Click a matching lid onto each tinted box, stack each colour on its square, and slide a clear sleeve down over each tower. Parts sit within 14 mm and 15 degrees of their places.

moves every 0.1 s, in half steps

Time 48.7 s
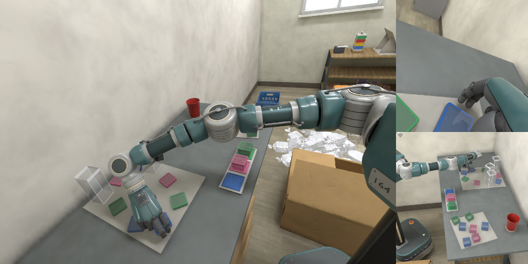C534 R449639330505600503555500416068t515505624i524588626m506589625r490540566l479539560e507572365

R504510499500502503500
hold
hold
hold
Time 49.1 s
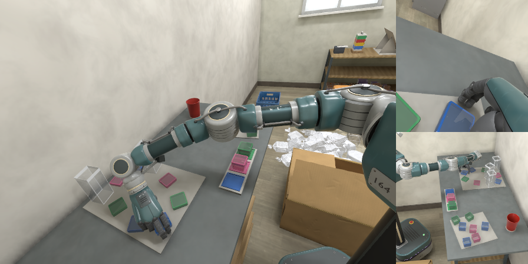C534 R450640330504600503554500416068t515505624i524588626m506589625r490540566l479539560e507572367

hold
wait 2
R507498500
hold
hold
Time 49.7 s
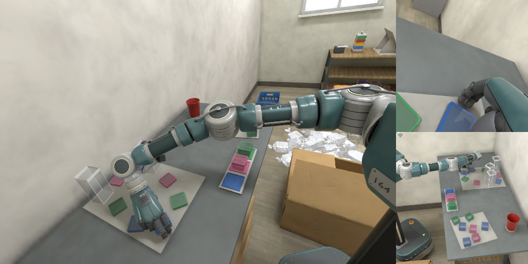C534 R450640331504600503554501416068t515505624i524588626m506589625r490540566l479539560e508572368

hold
Rt500505500i500497500m500496500
Rt500506500i500496500m500495500
Ri500496500m500495500
Rt500505500i500496500m500495500
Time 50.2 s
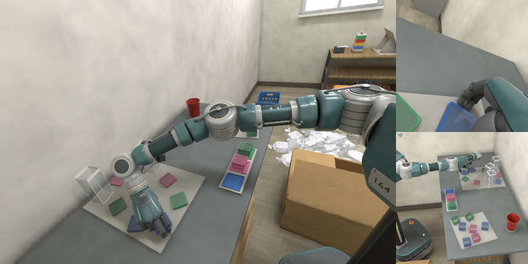C534 R450640331504600503554500416059t515510624i524584626m506584625r490540566l479539560e508572368

Rt500504500i500495500m500495500
Rt500504500i500495500m500495500
Rt500499500i500495500m500499500
Rt500503500i500499500m500499500
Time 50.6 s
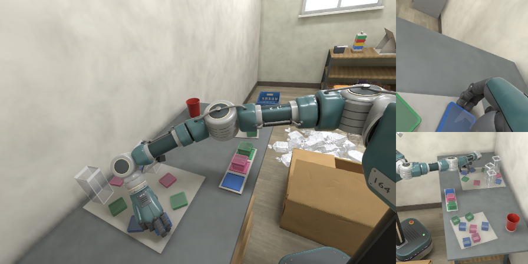C534 R450640331504600503554500416054t515511624i524580626m506580625r490540566l479539560e508572368

Rt501521497i499491499m500491498r500500498l500500498
Rt503539490i499484497m500482495r500500497l501500497
R506492501t504545485i498478495m499478493
R508474504500502500500t504543486m499478493r500500497l501501497
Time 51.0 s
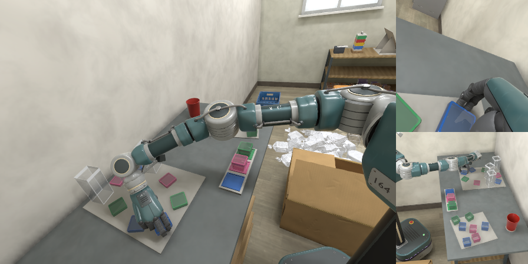C534 R450639331504600503554500416049t515515624i524580625m506580625r490540563l479539557e508572368

R517458517500506500500t505544484i498475494m499475492r500500497e507464541
R538458547502514499500l500500498e528456591
R560466577502522499500r500500497l500500498
R575474599502528499500
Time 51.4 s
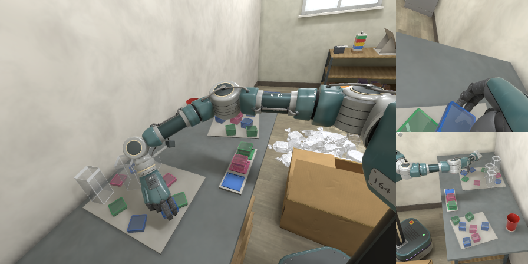C534 R458632342505600504544501410049t515515624i524579625m506579625r490540560l479540554e513564386

R581476607503530498500t504545484r500501497l500501498e585472633
R584482607503530498500e595474619
R584484607503532498500
R584488607503532498500m499477493r499501498l500501498
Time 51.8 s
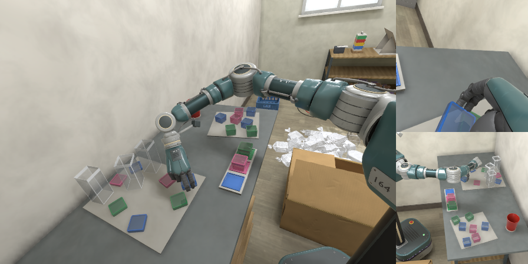C534 R475628365506600505523503403049t515515624i524579625m506579625r490541558l479541552e533558412

R583490610503532498500
R583490610503532498500
R583490610502530496500r500502499
R583492610502530496500
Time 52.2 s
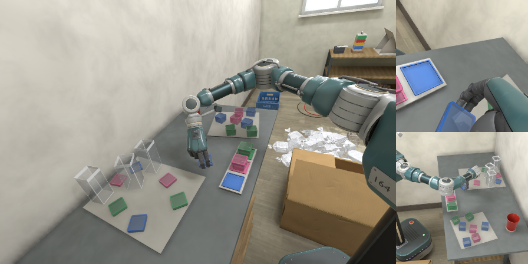C534 R492627388509599505501505400049t515515624i524579625m506579625r490543556l478542551e558561428

R582492611502532496500
R582492611504532495500
R583494610504532495500e608530514
R582494608503530498500e603536507
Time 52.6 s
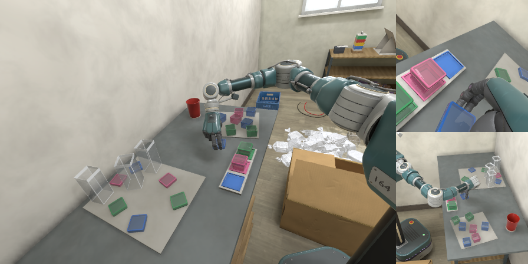C534 R508625411512599504478507403049t515515624i524579625m506579625r490543556l478542551e582567434

R582496608502530496500e593536500
R582496611502532496500
R582496611502532496500
R582498611504532495500
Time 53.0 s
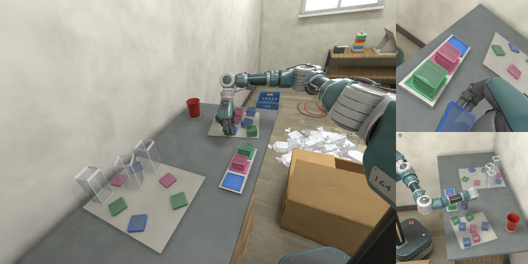C534 R524624434515599502457508410049t515515624i524579625m506579625r490543556l478542551e601573433

R581498610502530496500
R578498606502530496500
R571500597502528496500
R555500574502522496500e510506497
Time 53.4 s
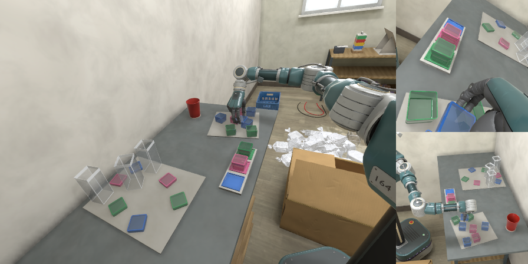C534 R540624455517598499439510421049t515515624i524579625m506579625r490543556l478542551e610574432

R536502548500514497500
R516500523
hold
hold
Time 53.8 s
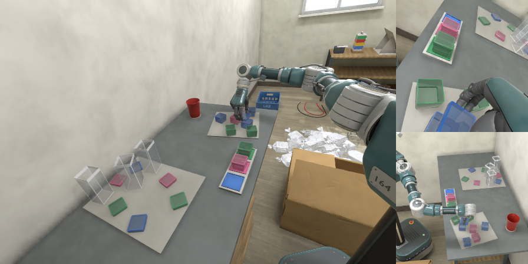C534 R543625460518598498436511424049t515515624i524579625m506579625r490543556l478542551e611575431

hold
R500500497502500499500
hold
R506508498
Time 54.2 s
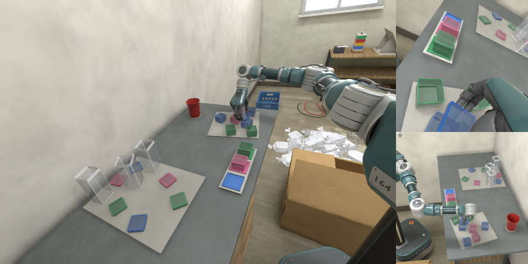C534 R543625460519598499436511424049t515515624i524579625m506579625r490543556l478542551e611575431

R513520501500498500500
R520526500
R522520499
R520512498
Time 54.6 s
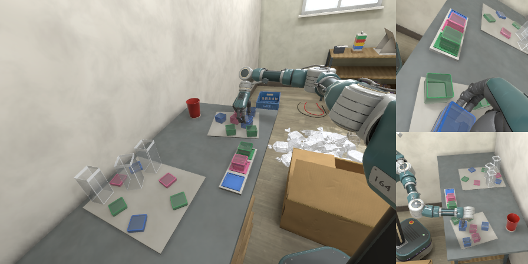C534 R547629461519598499437511423049t515515624i524579625m506579625r490543556l478542551e613576431

R517504500
R512504499499500508500
R506510498498500521500
R503518498499500523500
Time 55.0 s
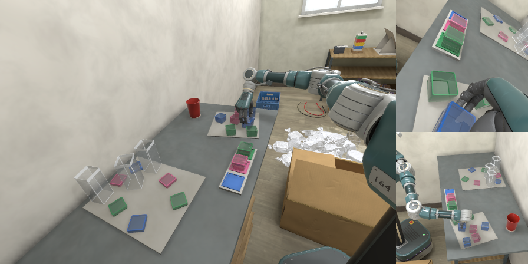C534 R549631461510600498436505423049t515515624i524579625m506579625r490543556l478542551e617578429

R503522498499500516500
R500524497500500507500
R500530497
R502530499
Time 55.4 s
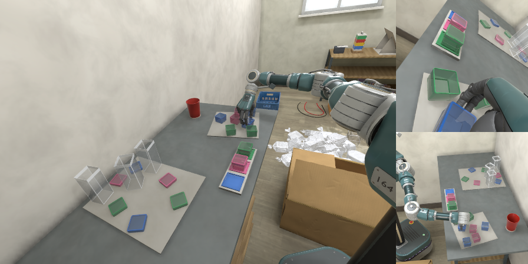C534 R549633460504600498436501423049t515513624i524577625m506577624r490543556l478542551e619580428

hold
hold
R503504500
R503478500499500498500
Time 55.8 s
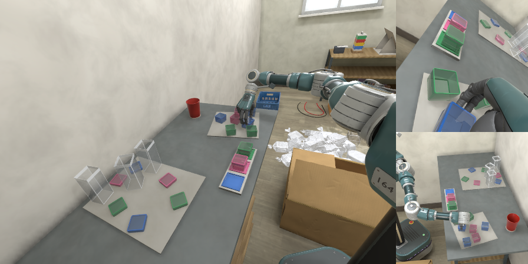C534 R549633461505600498436501423049t515514624i524578625m506578625r490543556l478542551e618580428

R502454499
R499434491
R493434476502498499500
R483444456500496500500
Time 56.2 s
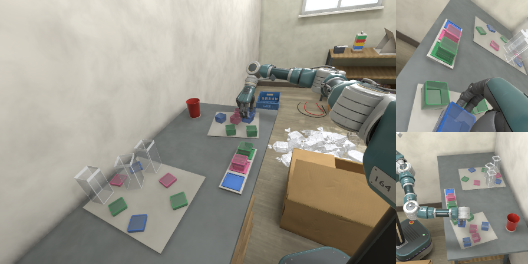C534 R548621458505600498437501422049t515514624i524578625m506578625r490543556l478542551e620577428

R468454424500494500500e508500497
R454462395500494500500e505508497
R446470376500492500500
R445478372500492500500
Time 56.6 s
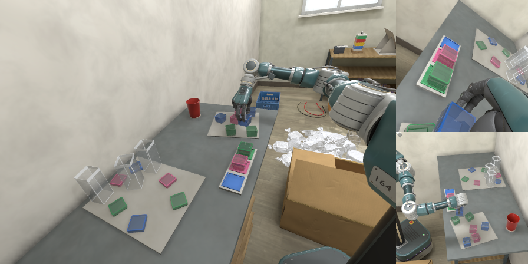C534 R539614437504600499441502419049t515514624i524578625m505578625r490543556l478542551e622578427

R446486369499492498500
R444492370497492500500
R443496369498490501500e463498514
R443500369498490501500e453498516
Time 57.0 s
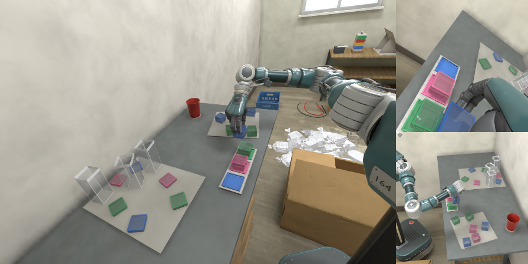C534 R528613411505600499446502416049t515514624i524578625m505578625r490543556l478542551e618576429

R443504369498492501500
R443508369498492501500
R446516369498492501500
R445526372500492500500
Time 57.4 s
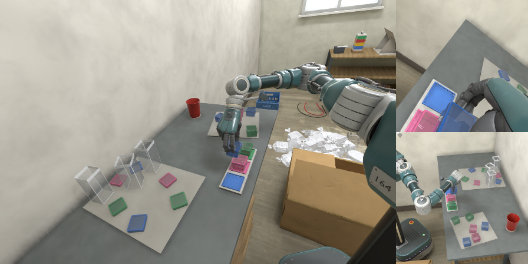C534 R517615384505600499451501413049t515514624i524578625m505578625r490543556l478542551e604572433

R448540380500492500500
R455552392498492501500
R469556426
R484552460
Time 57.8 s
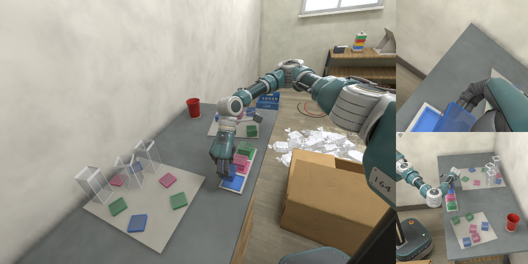C534 R510625366505600499455501411049t515514624i524578625m505578625r490543556l478542551e584566434

R495532486
R499512496
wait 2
R502500499
hold
R500500497
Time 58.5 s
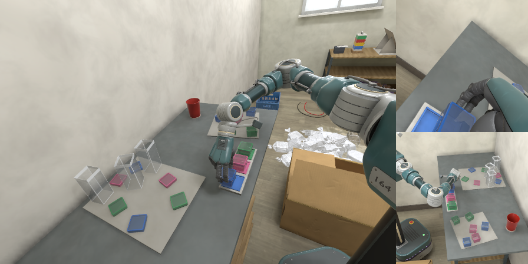C534 R509628365505600498455501411049t515514624i524578625m505578625r490543556l478542551e582566434

R499500498
hold
R502500499
hold
R506500498
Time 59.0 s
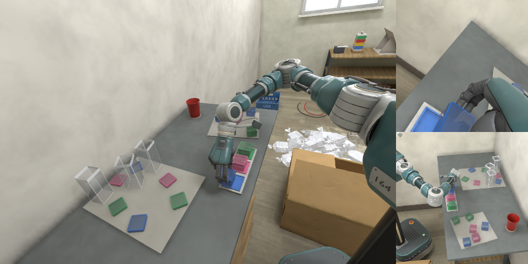C534 R509628365505600498455501411049t515514624i524578625m505578625r490543556l478542551e582566434

R521504502503498500500
R536508506504498502500e540514501
R533512506
R520512503
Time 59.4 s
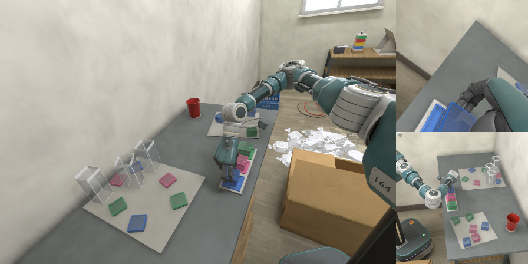C534 R514630366504600500455502410049t515514624i524578625m505578625r490543556l478542551e587568434

R507514500
R503512498
hold
hold
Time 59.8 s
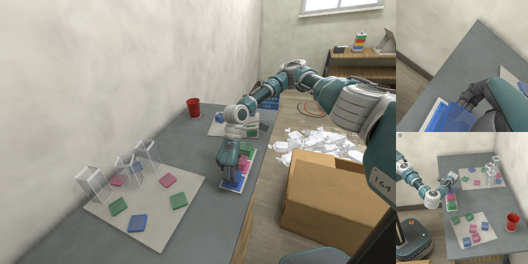C534 R515632366504600500456502410049t515514624i524578625m505578625r490543556l478542551e588568434

hold
Rt502525495i499488498m500488497
R502502499t501500500i500499500m500499500
Rt500499500i500501500m500501500
Rt500499500i500502500m500502500
Rt500499500i500502500m500502500
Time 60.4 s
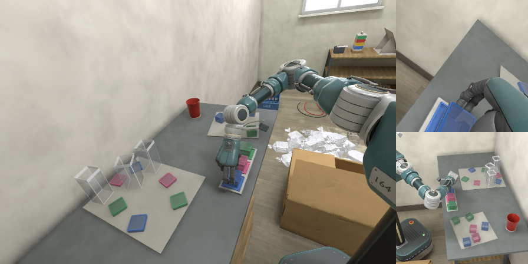C534 R515632366504600500456502410054t515510624i524580625m506580625r490543556l478542551e588568434

Rt500499500i500503500m500503500
Rt500492499i500508500m500508500r500498504l500499503
Rt500493500i500510500m500510500
Rt500495500i500506500m500506500r500498507l501498506
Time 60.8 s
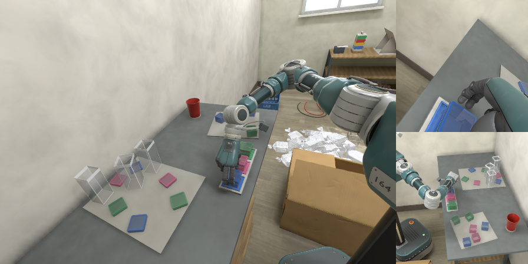C534 R515632367504600500456502410069t515504624i524589625m506588625r490541559l478541553e588568434

Rt500500501i500501500m501501500r500500504l500499504
R500486497r500500504l500500503
R498466497500498500500r500500502l500500502
R480456492500490500500t500501500r500500502
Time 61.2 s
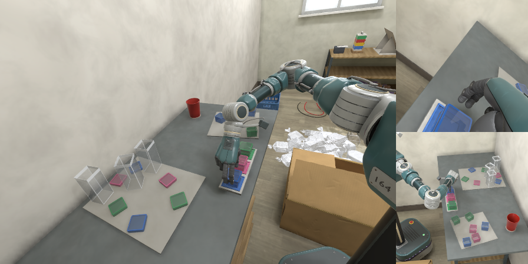C534 R514628366504600500457502410068t515505625i524588625m507588625r490541564l478540558e588568434

R451462483500478500500r500500502
R417480473500464500500l501500501
R388498464499452498500r500499501l501500501
R376512461499446498500r500499501
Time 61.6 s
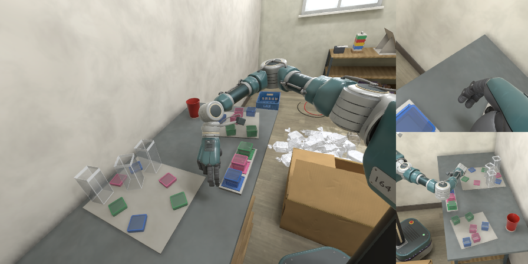C534 R496625361505600501483501402068t515505624i524588625m507588625r490541566l479539559e566563431

R372522459500444500500e329478423
R376528461500446500500l500500501e343494408
R380530463501448502500e355510393
R401530468500454503500e381524396
